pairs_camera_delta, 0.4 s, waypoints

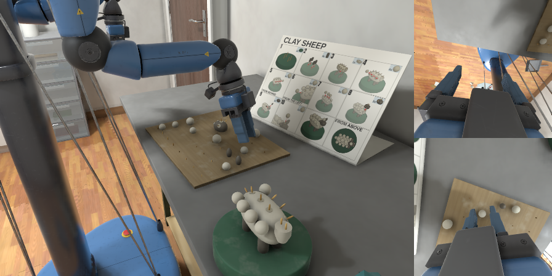R 107 -7 829, 30 92 26, -53 38 -75, 31. L -317 -276 1088, -3 89 45, 39 42 -82, 94. Base. Camera 454, -4 -88 -47

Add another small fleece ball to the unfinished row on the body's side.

R: position x=+0 y=+7 z=+12 rotation rx=+1.1 ry=+0.2 rz=-1.4 | L: position x=+0 y=+0 z=+0
